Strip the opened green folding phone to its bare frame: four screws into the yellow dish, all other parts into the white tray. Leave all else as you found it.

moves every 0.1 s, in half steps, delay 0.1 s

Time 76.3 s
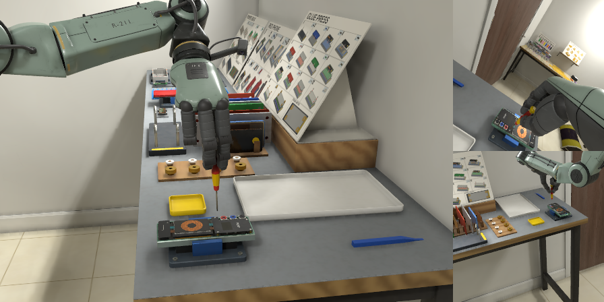C521 R494572430505599488511487401001t522545648i531566651m508562650r486550570e408524426

Rt501505499i498494498m500500499
R500500500t500504499i499495498
Rr500500501
Rr500500502
hold
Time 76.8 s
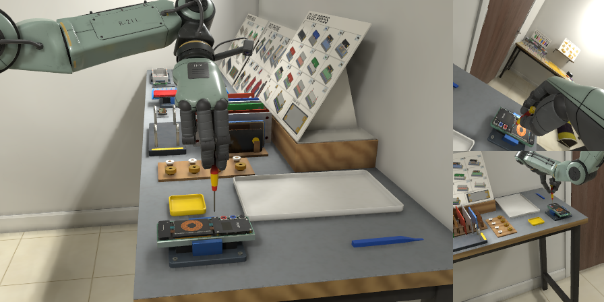C521 R494572430504599488508487401001t521544649i532566650m508563649r486550570e409523426

R500504500
R502512500502500502500
R502514500
R500512500500500500500
R498508500
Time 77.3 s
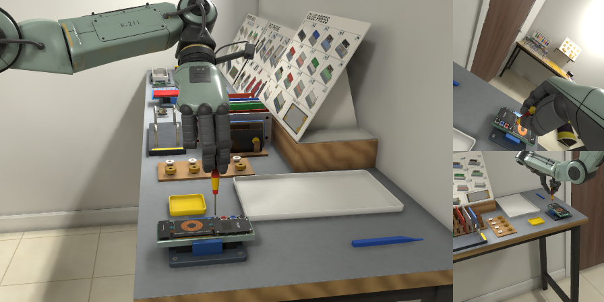C521 R494574430503599488508488401001t521544649i532566650m508563649r486550571e410523426

hold
Rt501505499
R500502500t501506498i498494498
Rr500500499
hold
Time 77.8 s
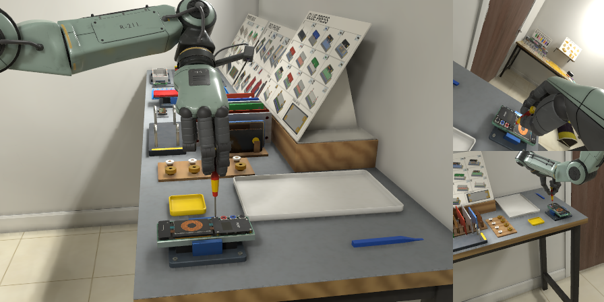C521 R494574430504599488508488401001t521545649i532566650m508563649r486550571e409523426

Rr500500498
R498502500500484500500
R498502500500462500500t502506498
R496502498500442500500
R494502496500426500500
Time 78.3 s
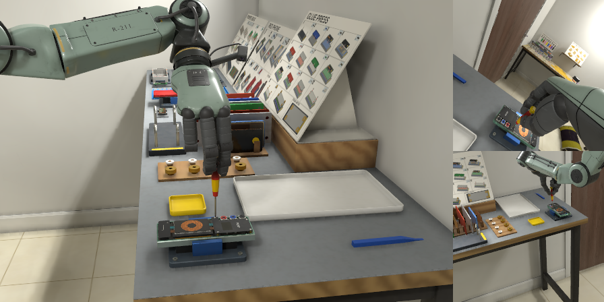C521 R494575430505599489521488403001t521545648i531566650m508563649r486550569e405526424

R492502496500418500500
R494502494500422498500
R496502494500426498500
R498502496502428500500
R498502496502436498500
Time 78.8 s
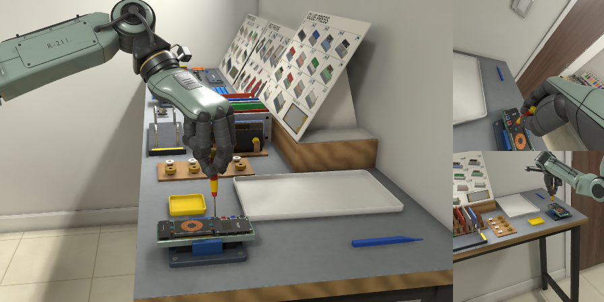C521 R493574429511599494579488440001t522545648i531566650m508563649r486550569e383536411

R498502494500442498500
R498502496500444498500
R500502496502444498500
R502502496502446500500
R502502494500448500500
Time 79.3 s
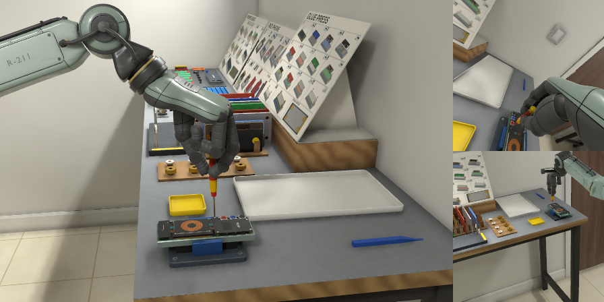C521 R493574428512599501599488493001t522545648i531566650m508563649r486550569e374538403

R502502494500448500500
R500502496502448500500
R502502496502446500500
R504502496500444500500
R504502496500442500500
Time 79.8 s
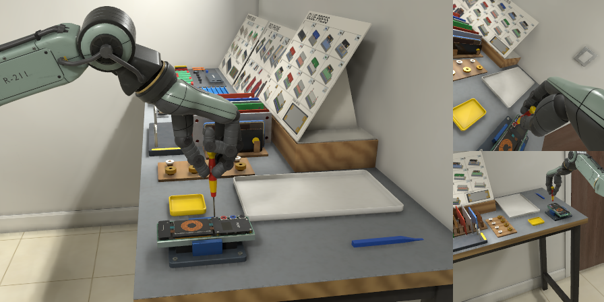C521 R493574428510599507590488541001t522545648i531566650m508563649r486550569e378538401

R504502496502440502500
R504502496502434502500
R506502498500428502500
R508502498500424502500
R508502498500424502500
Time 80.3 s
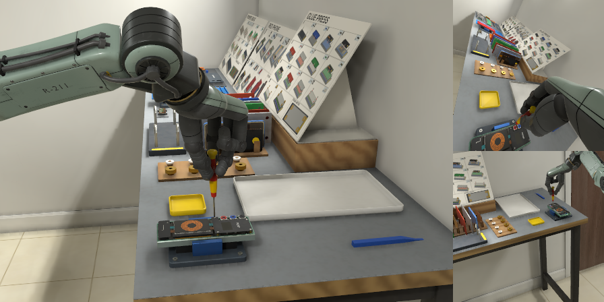C521 R493574427505599512550488586001t522545648i531566650m508563649r486550569e395533398

R506502498500426502500
R504502500500428502500
R504502502500434502500
R506502502498438502500
R506502502498440502500
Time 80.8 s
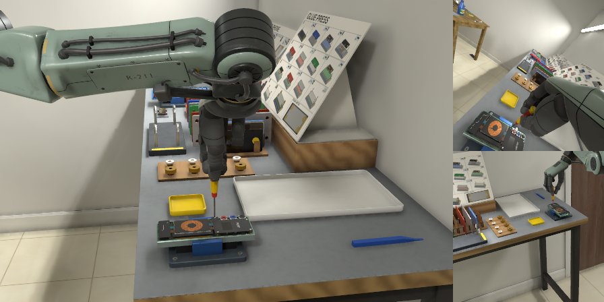C521 R495575427496599512485487598001t522545648i531566650m508563649r486550569e421519396

R504502502500444500500
R504502502500450500500
R502502504498458500500
R500502502498476500500
R500500502498496500500
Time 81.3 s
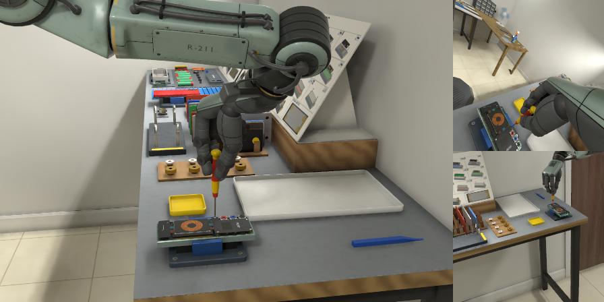C521 R495575427491599509439488579001t522545648i531566650m508563649r486550569e440502401

R500494500498508500500
R500490498500518500500
R498490498500534500500t500504500i498495499m500501501
R496494498500548500500t500504499i498494498r500500501
R496496498500552500500t501505499m500500501
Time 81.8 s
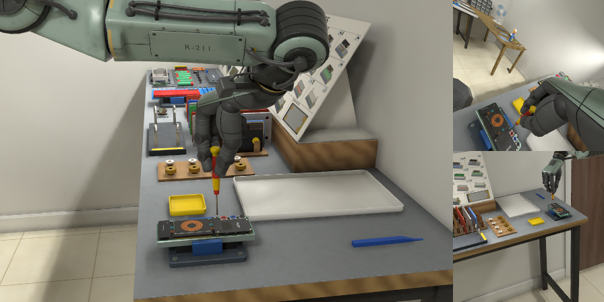C521 R495573427492599509449488585001t522545648i531567651m508563649r486550569e435507399

R496496498500556500500t501506498m500499500
R496496498502562500500
R494496500502564500500r500500499
R494496500500568500500
R494498500500576498500
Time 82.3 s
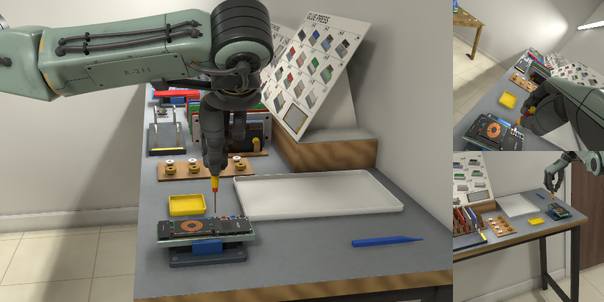C521 R495572427497599512501488599001t521545648i531567651m508562649r486550570e415523396

R492498502500580498500
R492498504500578498500
R496500504500574498500
R496502502500570498500
R496502504500564498500
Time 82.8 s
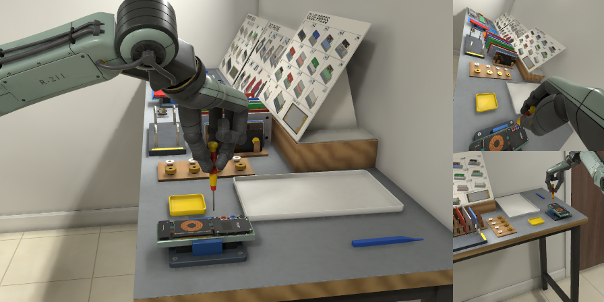C521 R493571427506599510567488574001t521545648i531567651m508562649r486550569e390535399

R498500504500558500500
R498500504498556500500
R498500504498556498500
R498500506498554498500
R500500506498554498500
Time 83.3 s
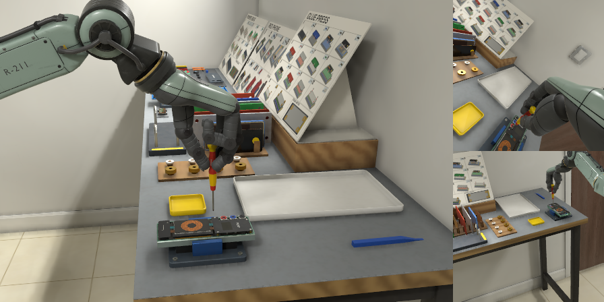C521 R493571428510599506596489526001t521545648i531567651m508562649r486550569e376538402

R500500504498554500500
R500502504500552500500
R502500504500554500500
R502500504498558500500
R502498506498562500500
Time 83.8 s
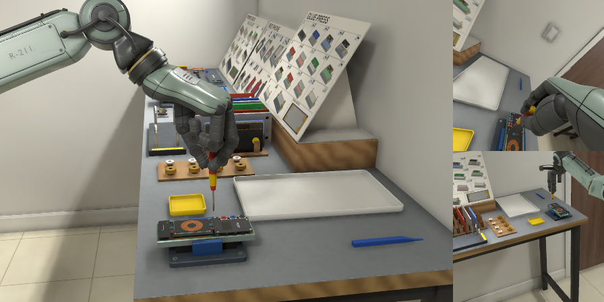C521 R493571428512599500596488475001t521545648i531567651m508562649r486550569e376538405

R502500506498564500500
R504500506498570502500
R504500506498578502500
R506500506498580502500
R506500506500580502500
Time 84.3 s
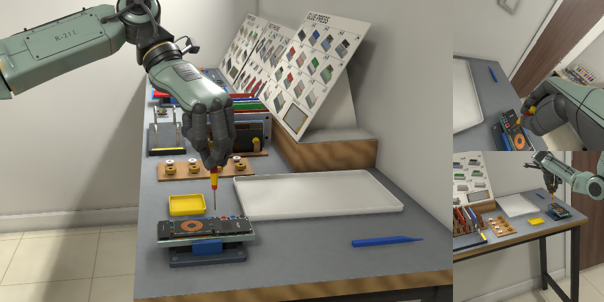C521 R493571429511599493561488422001t521545648i531567651m508562649r486550569e390533415

R504500504500574504500
R502500502500554504500
R502502500500532504500
hold
R500498500500502502500t501505499
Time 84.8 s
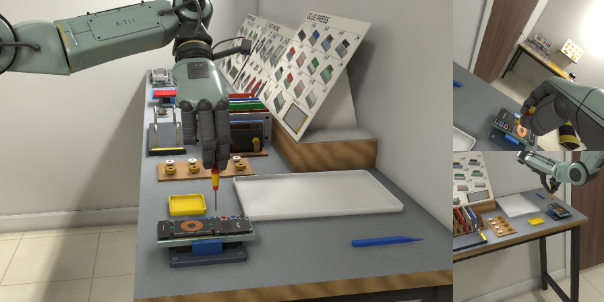C521 R494572430504599488509488401001t521545648i531567651m508562649r486550569e409523426

Rt501504499i499495498m500501500r500500501
hold
Rr500500502
hold
R500502500
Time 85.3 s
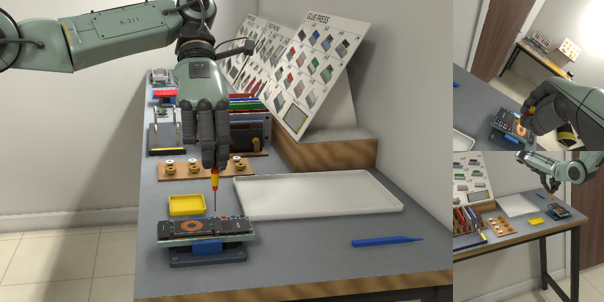C521 R494572430503599488508488401001t521545649i531567650m508563649r486550571e410523426

R500504500500500502500
R500508498
R500510498500502502500
R500512500
R500508500
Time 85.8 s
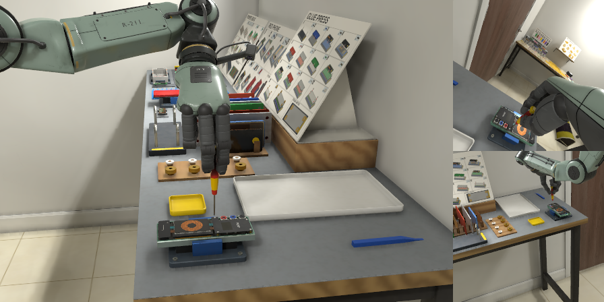C521 R494574430502599488507488401001t521545649i531567650m508563649r486550571e410522426

R500506500
hold
Rt501505499
R500504500i498494498
Rt501506498m500499500r500500499
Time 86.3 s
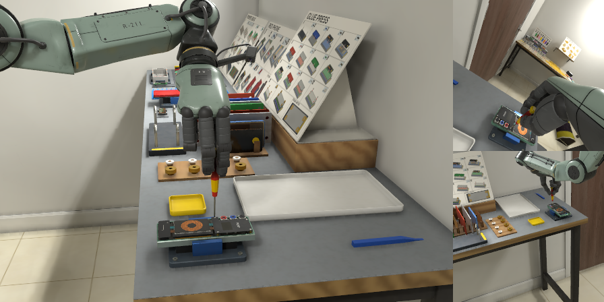C521 R494574430502599488507488401001t521545649i531567650m508563649r486550571e410522426

hold
Rr500500498
hold
R498504500500490500500
R496504500500470500500
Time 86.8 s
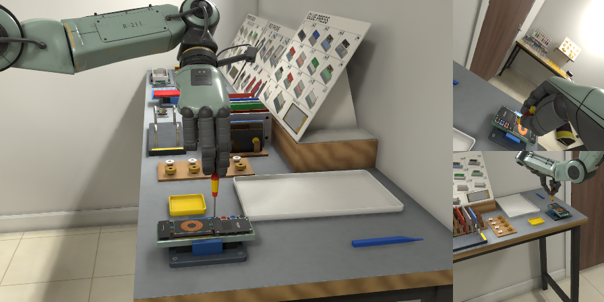C521 R494574430502599488508488401000t521545648i531567650m508562649r486550569e410522426

R494504498500450500500
R494504496500432500500
R494504496500420500500
R494504496500420500500
R496504494500422500500
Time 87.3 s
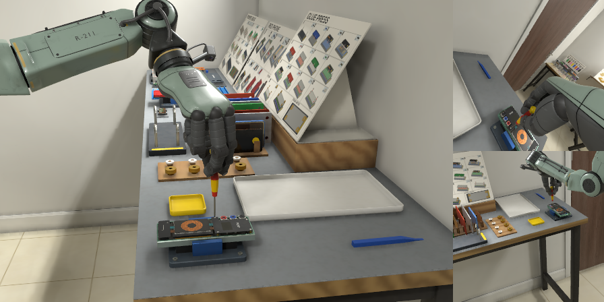C521 R493575429507599491561488421000t521545648i531567650m508562649r486550569e394532418

R496504494500424498500
R496504494502432498500
R496504496502440500500
R498504496500444500500
R500504496500444498500
